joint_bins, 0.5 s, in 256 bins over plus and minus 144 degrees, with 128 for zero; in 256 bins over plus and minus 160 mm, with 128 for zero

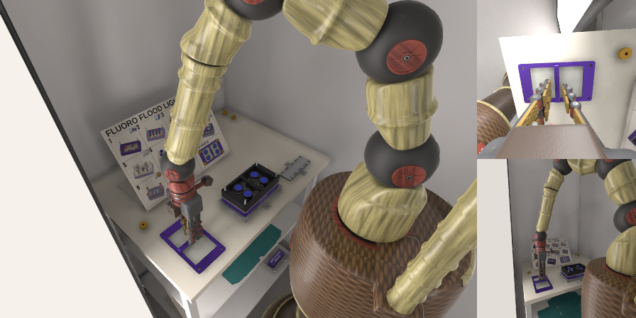R joints -13 20 38 103 1 19 -57, 486 109 50, 0 0 -100, 94 -35 0, 24. Torso joints 345. Base. Camera 166 514 775, 29 -70 -66, -93 -38 0

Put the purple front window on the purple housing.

128 129 128 127 128 127 128 46 128 128 128 128
